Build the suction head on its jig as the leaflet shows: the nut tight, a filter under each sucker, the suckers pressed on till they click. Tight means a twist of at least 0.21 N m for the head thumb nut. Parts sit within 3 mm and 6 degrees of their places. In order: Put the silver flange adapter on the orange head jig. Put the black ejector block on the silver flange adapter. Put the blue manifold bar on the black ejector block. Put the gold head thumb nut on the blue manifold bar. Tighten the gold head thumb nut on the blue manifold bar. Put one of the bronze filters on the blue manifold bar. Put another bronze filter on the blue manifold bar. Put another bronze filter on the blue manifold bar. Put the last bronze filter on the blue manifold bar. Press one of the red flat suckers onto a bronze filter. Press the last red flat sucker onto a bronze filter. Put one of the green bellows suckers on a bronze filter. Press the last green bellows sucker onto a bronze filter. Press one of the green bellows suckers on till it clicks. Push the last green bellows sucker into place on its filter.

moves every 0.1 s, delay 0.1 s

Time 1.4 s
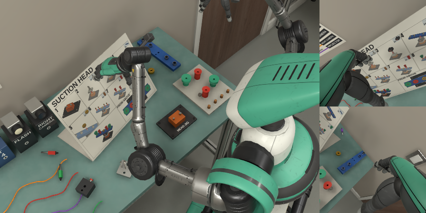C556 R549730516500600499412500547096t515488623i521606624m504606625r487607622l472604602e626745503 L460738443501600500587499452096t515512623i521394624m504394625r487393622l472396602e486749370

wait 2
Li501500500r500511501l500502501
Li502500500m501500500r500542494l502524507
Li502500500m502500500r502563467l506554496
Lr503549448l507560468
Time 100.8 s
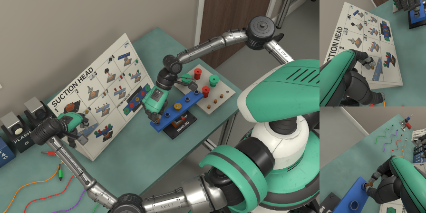C556 R493777426497600497441496419001t515535624i516558625m506545563r490543556l478542551e583719479 L428759400500600500470500405065t515493625i524413626m507413625r490459566l479461559e473748329

R500505500
R500505500e499498499
Re499497499
hold
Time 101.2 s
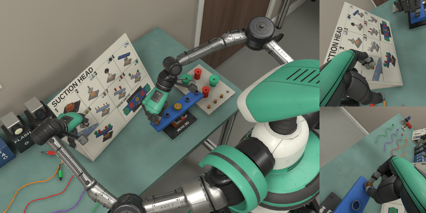C556 R493779426497600497441496419001t515535624i516558625m506545563r490543556l478542551e583719479 L428759400500600500470500405065t515493625i524413626m507413625r490459566l479461559e473748329

hold
hold
Rt501507498i501492497
Rt500502499i500497499
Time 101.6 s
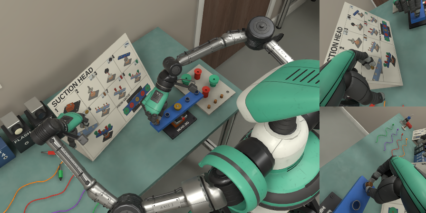C556 R493779426497600497441496419001t515535624i516558625m506545563r490543556l478542551e583719479 L428759400500600500470500405065t515493625i524413626m507413625r490459566l479461559e473748329

Rt500499500i500501500
Rt500499500i500501500
Rt500498500i500502500
Rt500498500i499502500
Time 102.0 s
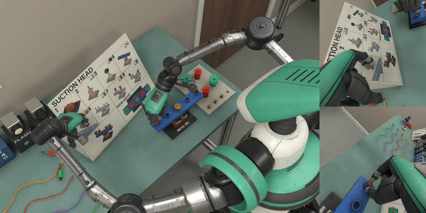C556 R493779426497600497441496419004t515534624i516559625m506545563r490543556l478542551e583719479 L428759400500600500470500405065t515493625i524413626m507413625r490459566l479461559e473748329

R500499500
Rt500493500i499507500m500500502r500498502l500499502
R501497500t500491500i500510500m500500504r500497504
R506492503500499500500m500499504r500498506l501498505
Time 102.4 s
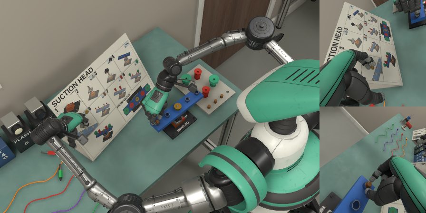C556 R493779426497600497441496419014t515527624i515567625m507545565r490541558l478541553e583719479 L428759400500600500470500405065t515493625i524413626m507413625r490459566l479461559e473748329

R512486507500498500500m500499507l501499503
R525485517501495500500m500499507
R538486526501492500500t500499501r500500502l501499503e533498518
R547488532500489500500r500500502e542499520
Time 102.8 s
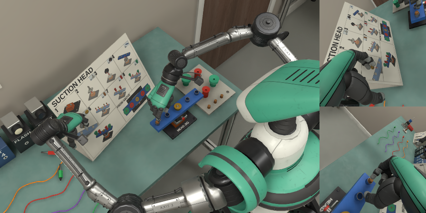C556 R502773433497600498447497416019t515523624i515571625m507543573r490540563l479540556e593718485 L428759399500600500470501405065t515493625i524413626m507413625r490459566l479461559e473748329

R551490534500487499500m500500501r500500502
R553493535501486498500r500500502l500500502
R552495535501485499500r500500502e543508512
R552500535501484499500e541505508
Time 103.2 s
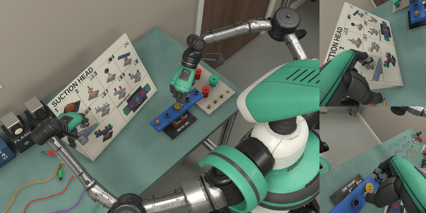C556 R524770447498600498464497407019t515523625i515571625m507543574r490540566l479539559e612720492 L428759400500600500470500405065t515493625i524413626m507413625r490459566l479461559e473748329

R553504535501484498500
R552511535501484498500
R550518534501484499500e535511501
R546527531501485499500
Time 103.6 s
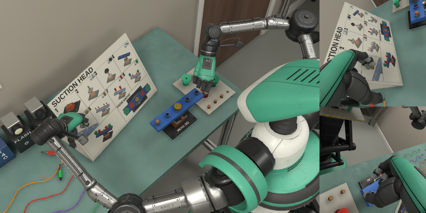C556 R545774462498600499486499401019t515523625i515571625m507543574r490540566l479539560e629725493 L428759400500600500470500405065t515493625i524413626m507413625r490459566l479461559e474748329

R541534527501487498500
R532538522501489498500
R523536516501491499500
R514531510501494499500
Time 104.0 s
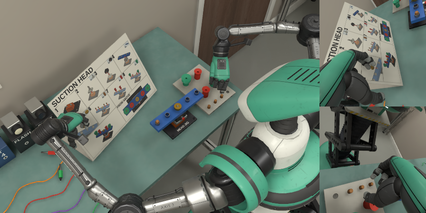C556 R560788471499600500502500400019t515523625i515571625m507543574r490540566l479539560e637730493 L428759400500600500470500405065t515493625i524413626m507413625r490459566l479461559e474747329

R507524505500496499500
R503514502500498500500e498501501
hold
hold
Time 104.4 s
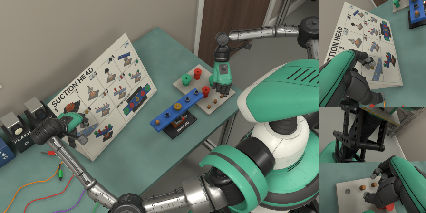C556 R562795473500600500506500400019t515523625i515571625m507543574r490540566l479539560e638732493 L428760400500600500470500405065t515493625i524413626m507413625r490459566l479461559e473748329

hold
hold
hold
R500510499t500506500i499495500
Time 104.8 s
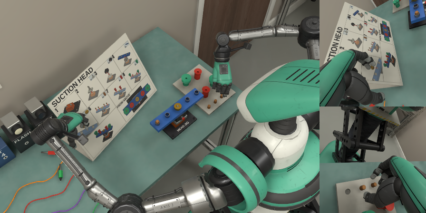C556 R562795473500600500506500400019t515523625i515571625m507543574r490540566l479539560e638732493 L428759400500600500470500405065t515493625i524413626m507413625r490459566l479461559e473748329

R499519499
R500522499t500506500i500495500
R500517500t500506500i500494500
R500510500t500505500i501495500
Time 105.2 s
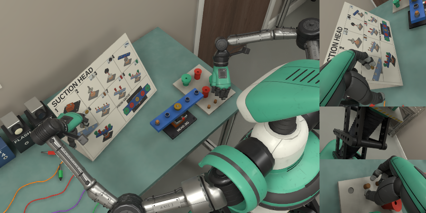C556 R561803472500600500506500400009t515530625i515565626m507543574r490540566l479539560e636735493 L428759400500600500470500405065t515493625i524413626m507413625r490459566l479461559e473748329

Rt500506500i501494500
Rt500506500i501494500
Rt500506500i500495500
Rt500502499i500498499
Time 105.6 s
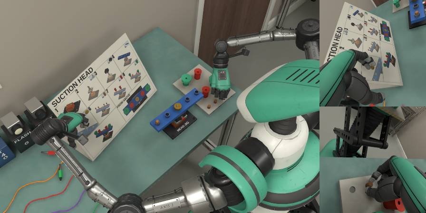C556 R561804472500600500506500400001t515535625i516559626m507543574r490540566l479539560e636735493 L428759400500600500470500405065t515493625i524413626m507413625r490459566l479461559e473748329

Rt501507498i501494498r500500499l500500499
Rt501511496i502490497m500500497r500500497l500500497
Rt501513495i502488496l501500497
Rm500500497r500500497l501501497
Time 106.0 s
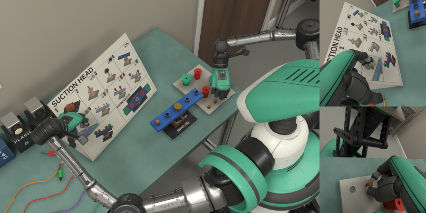C556 R561804472500600500506500400000t515536624i516559626m507543572r490540564l479539557e636735493 L428759400500600500470500405065t515493625i524413626m507413625r490459566l479461559e473748329

Rm500500497r500500497l501501497
Rm500500497r500500497
Rm500500497r500500497l500500498
hold
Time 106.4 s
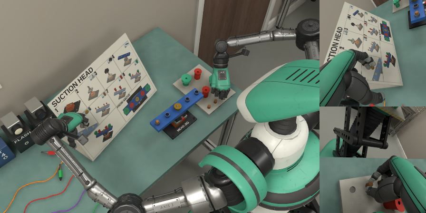C556 R561804472500600500506500400000t515536624i516558626m507543568r490540560l479540554e636735493 L428759400500600500470500405065t515493625i524413626m507413625r490459566l479461559e473748329

Rm500500497r500501497l500500498
R500498499
R498489495t501512497m500500497l500501498
R495479488500502500500m500501498r500501499
R490470475500505499500
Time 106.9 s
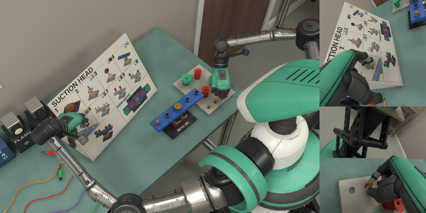C556 R561802472500600500506500400000t515536624i516558625m507544565r490541557l479540552e636735493 L428759400500600500470500405065t515493625i524413626m507413625r490459566l479461559e473748329

R484464465499508499500e493486501
R477464459499510500500m500501499r499501499l500501500e485483501
R470467458498511500500
R462473458498512500500
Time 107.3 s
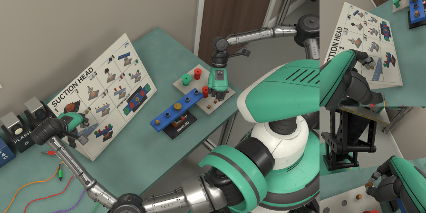C556 R553787456501600500493500400000t515536625i516558626m507545563r490542556l478541551e630728493 L428759400500600500470500405065t515493625i524413626m507413625r490459566l479461559e473748329

R456481460498513500500e462491500
R449487464498514500500e455491497
R445490469498514501500e454492494
R443490476498513501500e452494490
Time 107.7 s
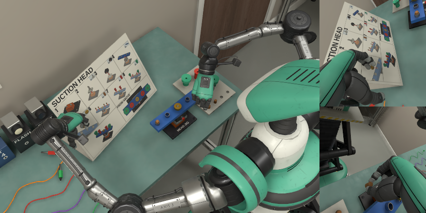C556 R533779440502600497475498403001t515536625i516558626m507545563r490543556l478542551e612724492 L428759400500600500470500405065t515493625i524413626m507413625r490459566l479461559e473748329

R443488483498512501500e454494487
R447487491498510501500e461494486
R455488498499508502500
R466494502500505502500
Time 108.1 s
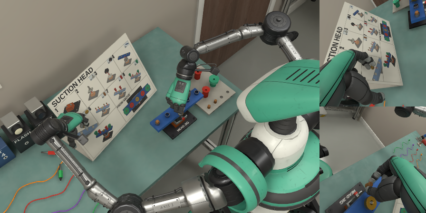C556 R511774434501600494460495408001t515536625i516558626m507545563r490543556l478542551e595722486 L428759400500600500470500405065t515493625i524413626m507413625r490459566l479461559e473748329

R477501502500504501500
R488503502
hold
R500500501500500501500
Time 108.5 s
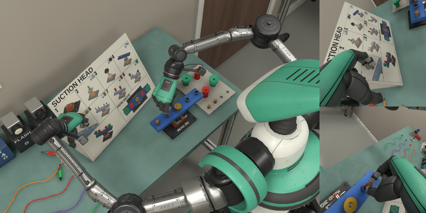C556 R502774434500600494456495410001t515536625i516558626m507545563r490543556l478542551e590723484 L428759400500600500470500405065t515493625i524413626m507413625r490459566l479461559e473748329

hold
R500500500
R500502500501500500500
R499504500502500499500
